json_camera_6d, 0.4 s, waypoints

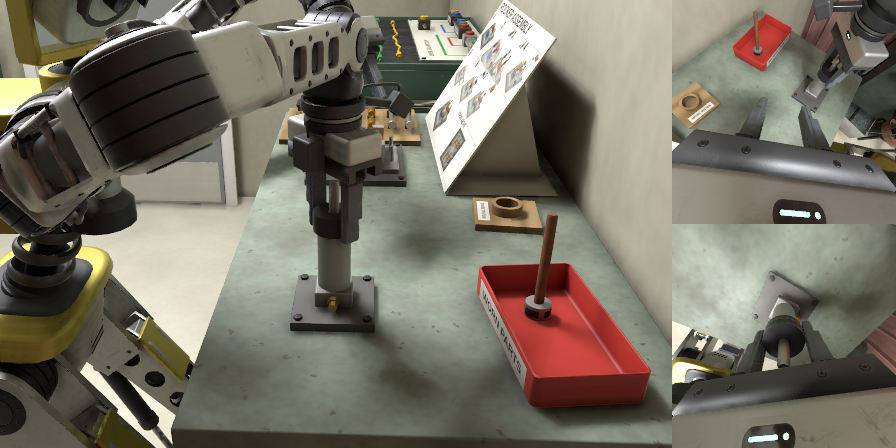R -3 -1 781, 0 89 45, 63 35 -70, 49. L 35 -174 915, 30 89 -34, -92 18 -35, 44. Base. Camera 466, 0 -89 -45
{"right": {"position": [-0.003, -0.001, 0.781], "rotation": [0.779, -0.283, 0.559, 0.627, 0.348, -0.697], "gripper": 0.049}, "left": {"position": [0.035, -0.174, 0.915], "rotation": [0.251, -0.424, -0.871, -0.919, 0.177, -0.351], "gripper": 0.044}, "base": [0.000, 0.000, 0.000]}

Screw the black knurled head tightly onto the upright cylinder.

{"right": {"position": [-0.003, 0.001, 0.782], "rotation": [0.934, -0.163, 0.319, 0.358, 0.417, -0.835], "gripper": 0.039}, "left": {"position": [0.035, -0.174, 0.915], "rotation": [0.251, -0.423, -0.870, -0.919, 0.177, -0.351], "gripper": 0.044}, "base": [0.000, 0.000, 0.000]}
